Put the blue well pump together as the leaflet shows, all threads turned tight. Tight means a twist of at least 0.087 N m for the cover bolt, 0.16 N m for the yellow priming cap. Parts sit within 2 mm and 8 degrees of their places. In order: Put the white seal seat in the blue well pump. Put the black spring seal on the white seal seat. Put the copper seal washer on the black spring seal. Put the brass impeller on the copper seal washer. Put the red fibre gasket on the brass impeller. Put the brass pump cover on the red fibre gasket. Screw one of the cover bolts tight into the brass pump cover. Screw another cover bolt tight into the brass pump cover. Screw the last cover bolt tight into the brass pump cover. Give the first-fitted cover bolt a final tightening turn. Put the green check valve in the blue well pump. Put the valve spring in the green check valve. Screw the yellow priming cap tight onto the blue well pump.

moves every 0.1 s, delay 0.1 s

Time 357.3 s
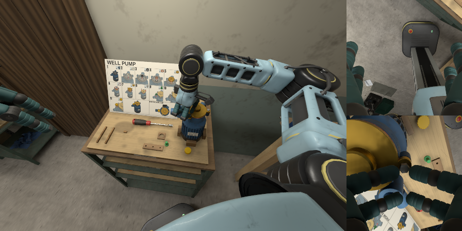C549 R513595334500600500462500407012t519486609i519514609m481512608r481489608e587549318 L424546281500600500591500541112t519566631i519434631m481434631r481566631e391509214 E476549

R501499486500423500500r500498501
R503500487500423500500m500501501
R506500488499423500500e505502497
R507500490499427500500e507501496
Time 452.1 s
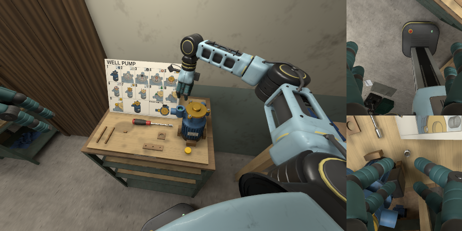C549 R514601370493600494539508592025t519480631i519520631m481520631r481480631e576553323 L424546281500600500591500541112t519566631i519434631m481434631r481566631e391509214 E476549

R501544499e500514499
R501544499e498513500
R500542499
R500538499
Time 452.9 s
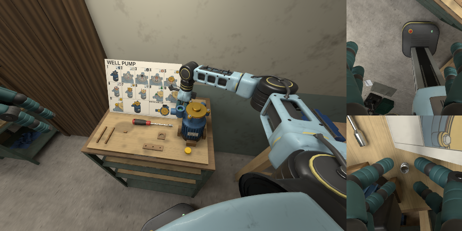C549 R514626370493600494539508592025t519480631i519520631m481520631r481480631e575561323 L424546281500600500591500541112t519566631i519434631m481434631r481566631e391510214 E476549

hold
hold
hold
hold
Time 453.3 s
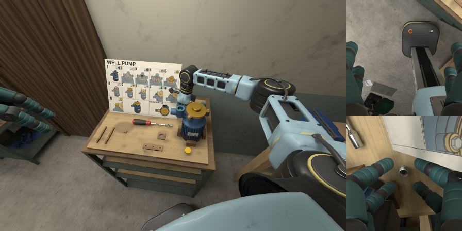C549 R514628370493600495539508592025t519480631i519520631m481520631r481480631e575562323 L424546281500600500591500541112t519566631i519434631m481434631r481566631e391510214 E476549

R499504499t500494500i500506500m500506500r500494500
R499509498t500493500i500507500m500507500r500493500
R499513498
R498514497500500499500
R498515497m500501500
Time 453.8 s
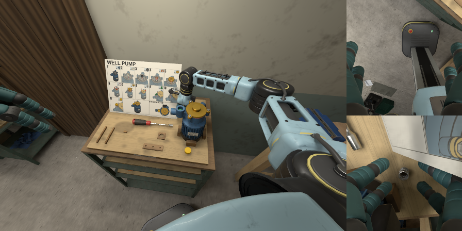C549 R514631370493600494539508592037t519473631i519527631m481527631r481473631e574563323 L424546281500600500591500541112t519566631i519434631m481434631r481566631e391510214 E476549

R498514498500500499500
R499514498
R500513499
R500510499
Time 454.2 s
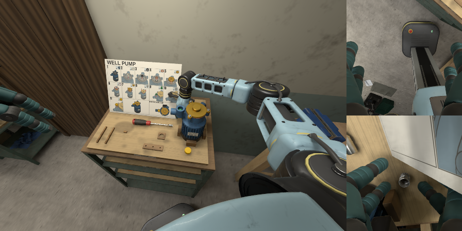C549 R513635370494600494539508592038t519473631i519527631m481527631r481473631e573565323 L424546281500600500591500541112t519566631i519434631m481434631r481566631e391510214 E476549

hold
hold
hold
hold
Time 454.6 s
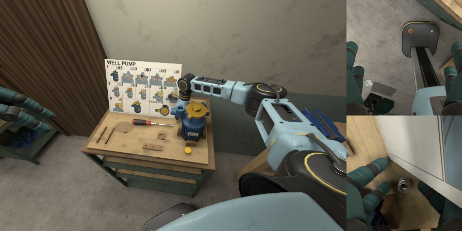C549 R513638370494600494539508592038t519473631i519527631m481526631r481474631e572566323 L424546281500600500591500541112t519566631i519434631m481434631r481566631e391510214 E476549

Rm500497500r500503500
Rm500498501r500502501
hold
Rm500498501r500502501
hold
Rr500502501
Rm500498501r500502501
Rr500502501
Rm500498500r500503500
Rm500497500r500504500
Rm500496500r500504499
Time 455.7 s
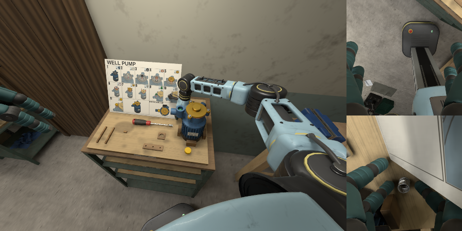C549 R513638370494600494539508592038t519473631i519527631m481522633r481478633e572566323 L424546281500600500591500541112t519566631i519434631m481434631r481566631e391510214 E476549

Rr500504499
Rm500496500r500504499
Rm500496500
Rm500495499r500504499
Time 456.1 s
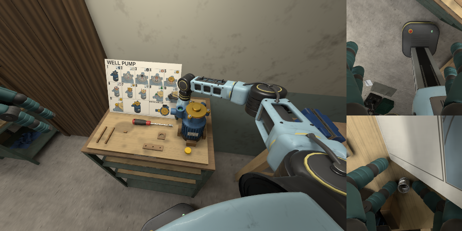C549 R513638370494600494539508592038t519473631i519527631m481518633r481483632e572566323 L424546281500600500591500541112t519566631i519434631m481434631r481566631e391510214 E476549

Rm500496499r500503500
Rm500495499
hold
Rr500503500
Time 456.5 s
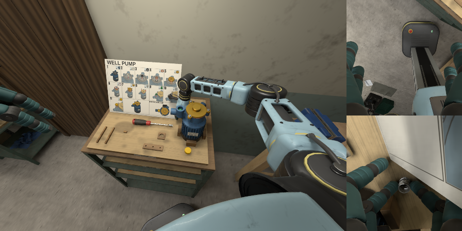C549 R513638370494600494539508592038t519473631i519527631m481515633r481484633e572566323 L424546281500600500591500541112t519566631i519434631m481434631r481566631e391510214 E476549

hold
Rr500504499
hold
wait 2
R502488499
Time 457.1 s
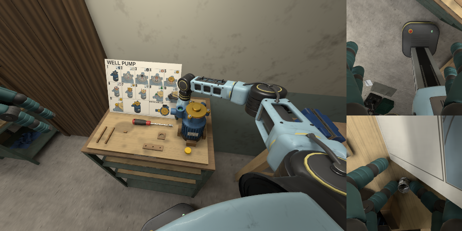C549 R513638370494600494539508592038t519473631i519527631m481515633r481484633e572566323 L424546281500600500591500541112t519566631i519434631m481434631r481566631e391510214 E476549

R503475500
R503463500e506483501
R502456500
R501454499
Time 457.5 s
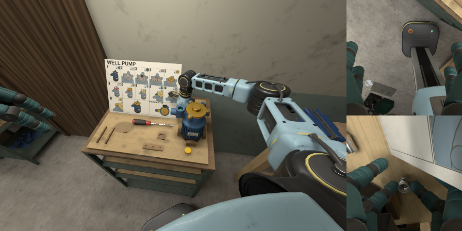C549 R514630370494600495539508592038t519473631i519527631m481515633r481484633e574562323 L424546281500600500591500541112t519566631i519434631m481434631r481566631e391510214 E476549

R500453499
R500453499
R500452499
R501452499
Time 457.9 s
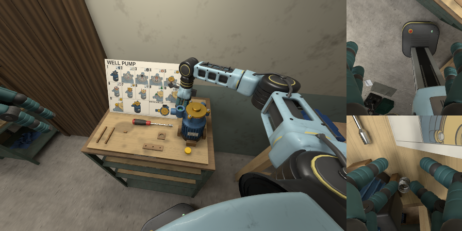C549 R514616370494600495539508592038t519473631i519527631m481515633r481484633e575557323 L424546281500600500591500541112t519566631i519434631m481434631r481566631e391510214 E476549

R501452499
R500452498
R499452497
R498453492e495481502
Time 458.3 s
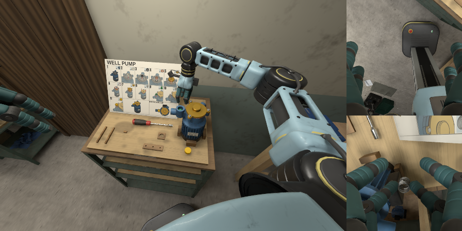C549 R514601370493600494539508592038t519473631i519527631m481515633r481484633e575552323 L424546281500600500591500541112t519566631i519434631m481434631r481566631e391510214 E476549

R496456487
R492461478
R489468471
R486477464
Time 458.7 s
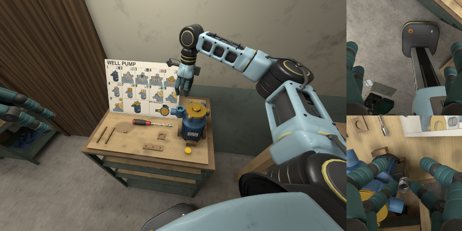C549 R512588366494600495539507592038t519473631i519527631m481515633r481484633e576547323 L424546281500600500591500541112t519566631i519434631m481434631r481566631e391510214 E476549

R484486460
R483495458
R484503459
R487510466
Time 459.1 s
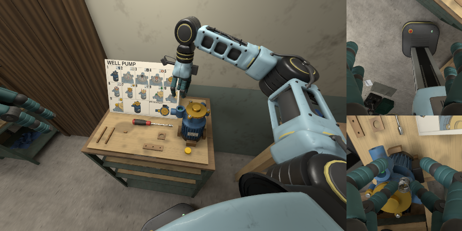C549 R507584354494600495539507592038t519473631i519527631m481515633r481484633e577547323 L424546281500600500591500541112t519566631i519434631m481434631r481566631e391510214 E476549

R491514475
R495512485
R498508492
hold
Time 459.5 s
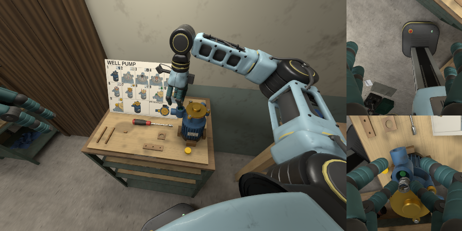C549 R504587347494600495539507592038t519473631i519527631m481515633r481484633e577548322 L424546281500600500591500541112t519566631i519434631m481434631r481566631e391510214 E476549

hold
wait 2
R500500499
R501502499
R501504499
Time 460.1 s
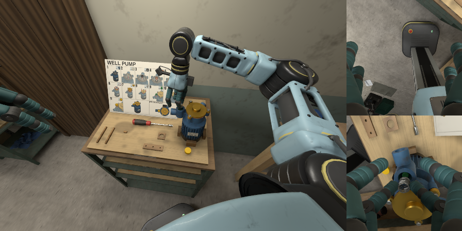C549 R504588346494600494539508592038t519473631i519527631m481515633r481484633e577549322 L424546281500600500591500541112t519566631i519434631m481434631r481566631e391510214 E476549

R501506499
R501506499
R500506499
R500505498
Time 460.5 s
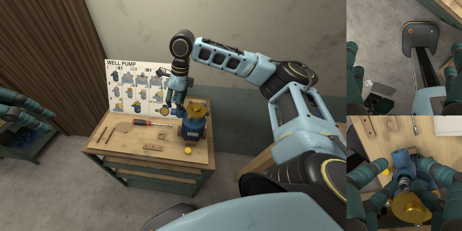C549 R504590346494600494539508592038t519473631i519527631m481515633r481484633e578549322 L424546281500600500591500541112t519566631i519434631m481434631r481566631e391510214 E476549

hold
hold
hold
hold
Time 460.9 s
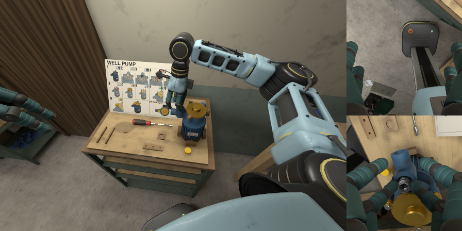C549 R504591346494600494539508592038t519473631i519527631m481515633r481484633e578550322 L424546281500600500591500541112t519566631i519434631m481434631r481566631e391510214 E476549

Rm500498500r500502500
Rm500499500r500499500
Rt500498500i500502500m500502500r500498500
Rt500499500i500501500m500503500r500498500
Rt500502500i500498500
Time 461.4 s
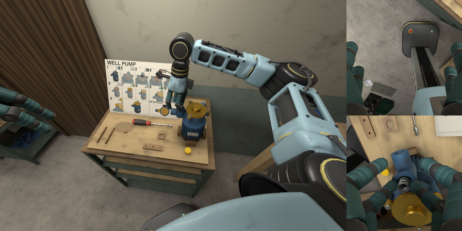C549 R504591346494600494539508592040t519472631i519528631m481516633r481482633e578550322 L424546281500600500591500541112t519566631i519434631m481434631r481566631e391510214 E476549

Rt500504500
Rm500502500
hold
hold
Rm500505499r500496499
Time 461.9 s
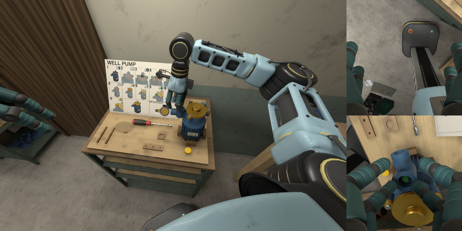C549 R504591346494600494539508592034t519475631i519526631m481518633r481481633e578550322 L424546281500600500591500541112t519566631i519434631m481434631r481566631e391510214 E476549

Rm500509499r500491498
Rm500507499r500493498
Ri500499500m500504499r500496499
Rm500501499r500499499
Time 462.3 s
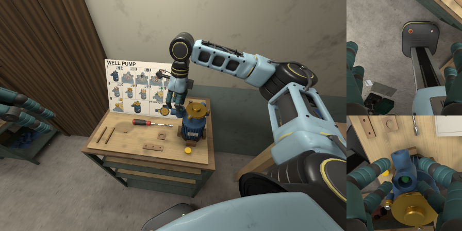C549 R504591346494600494539508592034t519475631i519525631m481526631r481474631e578550322 L424546281500600500591500541112t519566631i519434631m481434631r481566631e391510214 E476549

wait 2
R501497499t500499500
R501491499r500501500
R501487499e499493500
R500485499e496491501
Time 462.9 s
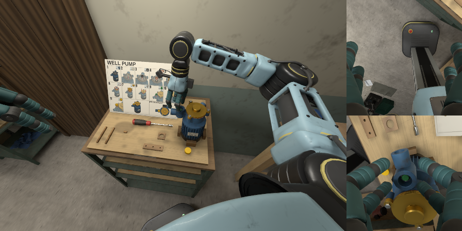C549 R504589346494600494539508592034t519475631i519525631m481526631r481475631e578549322 L424546281500600500591500541112t519566631i519434631m481434631r481566631e391510214 E476549

R500487499
hold
hold
hold
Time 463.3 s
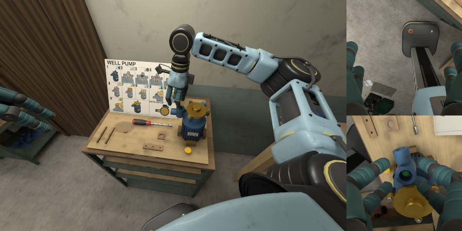C549 R504586346494600494539508592034t519475631i519525631m481526631r481475631e577547322 L424546281500600500591500541112t519566631i519434631m481434631r481566631e391510214 E476549

hold
R501493499t500494500i500506500m500506500r500493500
R501487497t500482500i500518500m500518500r500481500
R502483488t500472500i500529500m500529500r500471500
R502484477t500469501i500535500m500535500r500465500
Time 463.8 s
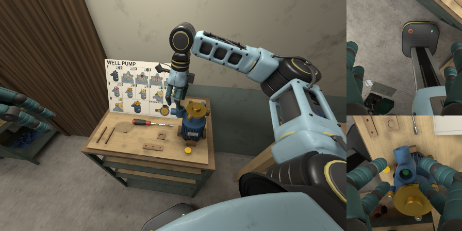C549 R504584346494600494539508592056t519463631i519535632m481536632r481464631e577546322 L424546281500600500591500541112t519566631i519434631m481434631r481566631e391510214 E476549

R504487464499499499500i500526499m500525499
R504489455499499498500t500487499
R505492449499498498500t500495499
R505496446498498497500
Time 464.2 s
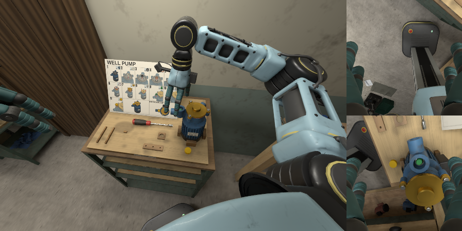C549 R505579335494600494538508592112t518435632i519565631m481565631r481435631e580545321 L424546281500600500591500541112t519566631i519434631m481434631r481566631e391510214 E476549

R505502445498497497500
R506508446498497497500e506498497
R507516449497497497500
R510524454497497497500
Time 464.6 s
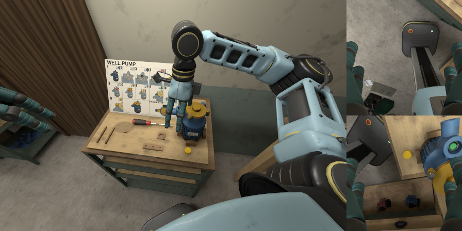C549 R506580319498600493536507593112t518434631i519566631m481565631r481434631e582544320 L424546281500600500591500541112t519566631i519434631m481434631r481566631e391510215 E476549

R513533461497497497500
R515539468497497497500
R517544476498496497500
R519547482498496497500
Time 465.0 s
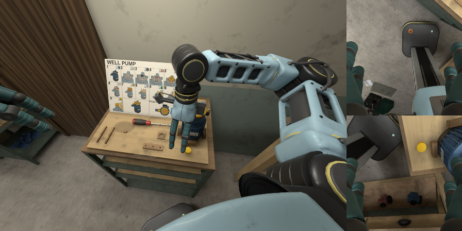C549 R510590307501600491533509594112t518434631i519566631m481565631r481434631e585548319 L424546281500600500591500541112t519566631i519434631m481434631r481566631e391509215 E476549

R520548488498496497500
R521548492498497497500
R521549495498497497500
R521549497499497497500
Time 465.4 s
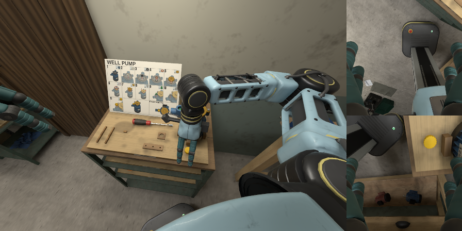C549 R516605304505599489530510595112t518434631i519566631m481565631r481434631e590554316 L424546281500600500591500541112t519566631i519434631m481434631r481566631e391509215 E476549

R519550498499497498500
R517550499499498498500
R513546499500498498500e505511495
R509539499
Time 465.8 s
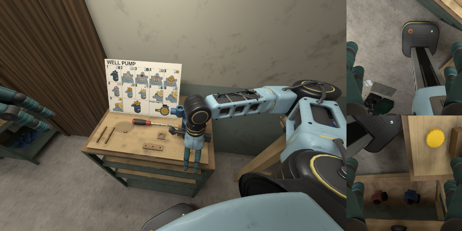C549 R522621304508599487527510596112t518434631i519566631m481565631r481434631e594559313 L424546281500600500591500541112t519566631i519434631m481434631r481566631e391509215 E476549

R505526498
hold
R501505499
R501502499500500500500
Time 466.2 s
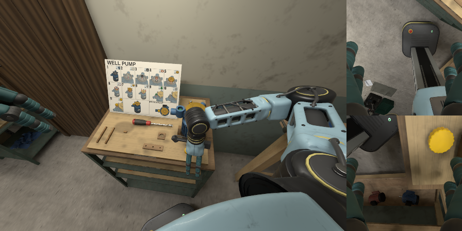C549 R524630303509599487526510596112t518434631i519566631m481565631r481434631e594561313 L424546281500600500591500541112t519566631i519434631m481434631r481566631e391510215 E476549

hold
hold
R500506500
R500513500
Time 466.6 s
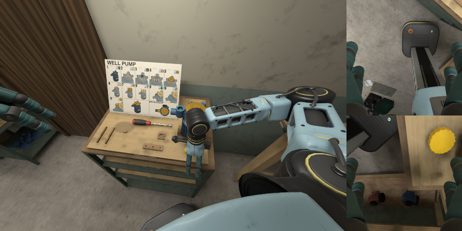C549 R524630303509599487526510596112t518434631i519566631m481565631r481434631e594561313 L424546281500600500591500541112t519566631i519434631m481434631r481566631e391510215 E476549

R500517499
R500517499
R498512497
R494507495
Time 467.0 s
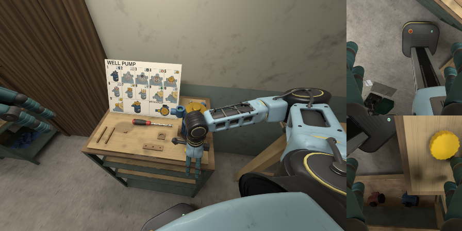C549 R524635303509599487526510596112t518434631i519566631m481565631r481434631e593563313 L424546281500600500591500541112t519566631i519434631m481434631r481566631e391510215 E476549

R491502494
R490500493
R490500493
R490498493
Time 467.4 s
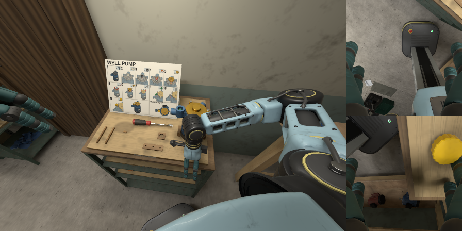C549 R521637302509599487526510596112t518434631i519566631m481565631r481434631e590565315 L424546281500600500591500541112t519566631i519434631m481434631r481566631e391510215 E476549

R494492496
R498485498
R501480500
R502480499
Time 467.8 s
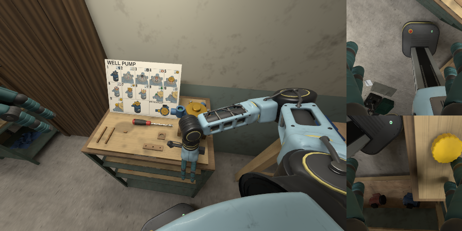C549 R519634301509599487526510596112t518434631i519566631m481565631r481434631e589564315 L424546281500600500591500541112t519566631i519434631m481434631r481566631e391510215 E476549

R501486499
R501492499
hold
hold
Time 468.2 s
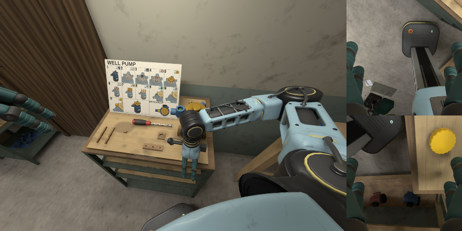C549 R520630301509599487526510596112t518434631i519566631m481565631r481434631e590563315 L424546281500600500591500541112t519566631i519434631m481434631r481566631e391510215 E476549

hold
R500494499t500506500i500494500m500494500r500506500
R500489500t500512500i500488500m500488500r500512500
R498488504500499500500t500511500i500488500m500488500r500511500
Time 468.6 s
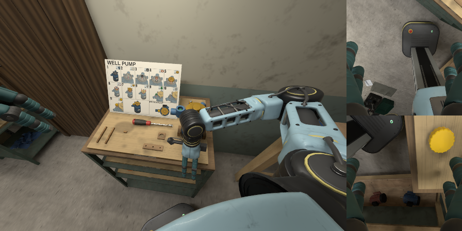C549 R520628301509599487526510596104t518441632i519561631m481560631r481439632e590562315 L424546281500600500591500541112t519566631i519434631m481434631r481566631e391510215 E476549

R496491509500497500500t500510500i500489500m500489500r500511500
R495496511500492500500t500511500i500489500m500489500r500510500
R496499509501485501500t500511500i500489500m500489500r500511500
R496500507502480501500t500510500i500489500m500489500r500510500e494497505
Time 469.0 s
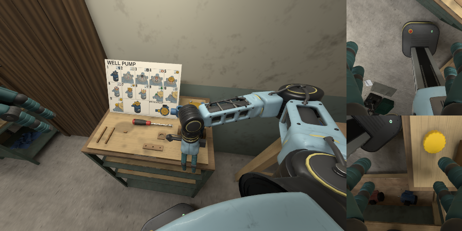C549 R518626304510599488520510598076t519455632i519547631m481546631r481452632e589562316 L424546281500600500591500541112t519566631i519434631m481434631r481566631e391510215 E476549

R497500505502477502500t500510500i500489500m500489500r500510500e494496504
R498500504502475502500t500511500i500489500m500489500r500510500
R498500504501474502500t500511500i500489500m500489500r500511500
R498500504501474502500t500512500i500488500m500488500r500511500
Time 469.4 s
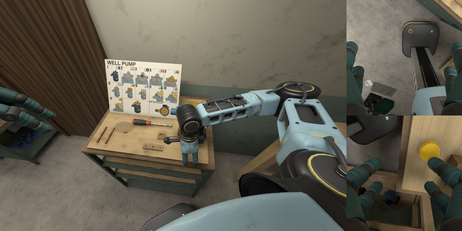C549 R518627306510599492494508599050t519468632i519534632m481534631r481464632e587561317 L424546281500600500591500541112t519566631i519434631m481434631r481566631e391510215 E476549

R498500504501474502500t500513500i500488500m500488500r500512500
R498500503501475502500t500506499i500489499m500492499r500513499
R499500503501475502500t500505499i500494499m500494499r500507499
R499500503501475502500i500496500m500496500r500506500
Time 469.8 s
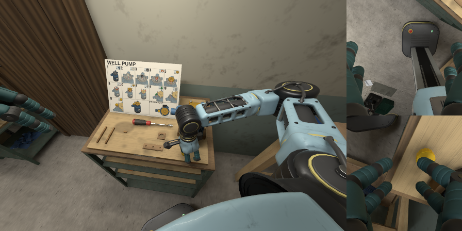C549 R517627307510599496466507594027t519479631i519522631m481523631r481477631e587561318 L424546281500600500591500541112t519566631i519434631m481434631r481566631e391510215 E476549

R499500503501474502500t500504499i500495499m500495499r500504499
R499500503500474502500t500501500i500498500m500498500r500502500
R498500503500474502500t500504499i500493498m500493498r500507498
R498500503500475502500t500499500i500501500m500500501r500501500
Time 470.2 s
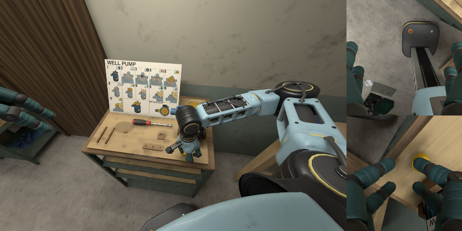C549 R516627308508600499444506583021t519481631i519519631m481519631r481480631e587560318 L424546281500600500591500541112t519566631i519434631m481434631r481566631e391510215 E476549

R499500503500475502500t500499501m500501501
R499500503500475502500t500498501i500503501
R499500503500475502500r500498501e503494500
R499500504500474502500m500501500
